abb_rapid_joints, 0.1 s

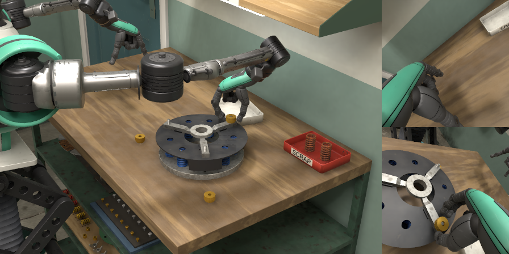R joints 96 28 -92 33 124 -107 -116, 573 -258 95, -2 0 -100, -58 82 1, 35, tips 15 21 124, 23 71 125, 7 72 125, -10 40 66, -21 39 59. L joints 76 56 -60 126 53 -89 62, 485 155 147, 0 -1 -100, -100 0 0, 72, tips 16 13 123, 15 -106 124, 6 -43 74, -10 -40 66, -22 -39 59. Torso joints 238. Base. Camera -248 -1308 796, 48 73 -48, 83 -55 0
T_ROB_R: MoveAbsJ [96.5,28.2,-91.5,33.2,124.0,-106.8,-115.6], vmax, fine, tool0;
T_ROB_R: g_MoveTo 35.2;
T_ROB_R: Set_thumb [14.6,21.3,124.0];
T_ROB_R: Set_index [23.3,71.4,124.9];
T_ROB_R: Set_middle [6.5,71.7,125.4];
T_ROB_R: Set_ring [-9.5,39.9,65.7];
T_ROB_R: Set_little [-21.0,39.3,59.3];
T_ROB_L: MoveAbsJ [76.0,55.7,-60.3,125.6,53.2,-89.3,61.8], vmax, fine, tool0;
T_ROB_L: g_MoveTo 72.1;
T_ROB_L: Set_thumb [15.6,12.6,122.6];
T_ROB_L: Set_index [15.3,-105.5,123.8];
T_ROB_L: Set_middle [6.2,-43.5,74.2];
T_ROB_L: Set_ring [-9.6,-40.3,66.4];
T_ROB_L: Set_little [-21.7,-39.4,59.3];
Set_torso [237.6];
Set_base [0.0,0.0,0.0];

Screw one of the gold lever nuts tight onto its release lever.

T_ROB_R: MoveAbsJ [96.7,28.6,-91.6,34.0,123.9,-106.5,-115.0], vmax, fine, tool0;
T_ROB_R: Set_thumb [14.8,21.3,124.0];
T_ROB_R: Set_middle [6.5,71.6,125.4];
T_ROB_R: Set_ring [-9.6,39.8,65.6];
T_ROB_R: Set_little [-21.6,39.4,58.8];
T_ROB_L: Set_thumb [15.6,12.5,122.6];
T_ROB_L: Set_index [15.7,-105.9,123.5];
T_ROB_L: Set_middle [6.2,-43.5,74.3];
T_ROB_L: Set_ring [-9.6,-40.6,66.1];
T_ROB_L: Set_little [-21.5,-39.4,58.7];
Set_base [0.1,0.0,0.0];
